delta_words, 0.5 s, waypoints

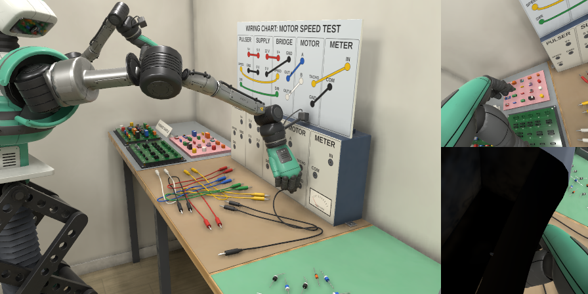R 195 448 994, 8 92 39, 35 34 -87, 0, tips 14 37 124, 16 57 126, 7 44 66, -10 42 58, -21 40 53. L -241 157 1337, 0 100 0, -70 0 -71, 96, tips 15 12 123, 21 -106 124, 4 -106 125, -13 -107 122, -28 -104 102. Base. Camera 510, 0 31 95, 100 1 0

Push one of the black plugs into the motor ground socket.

R right 8 away 4 tipaway 0t504521492i504478491m500501497r500500498l500502498 L right 0 tipaway 0 B500500500
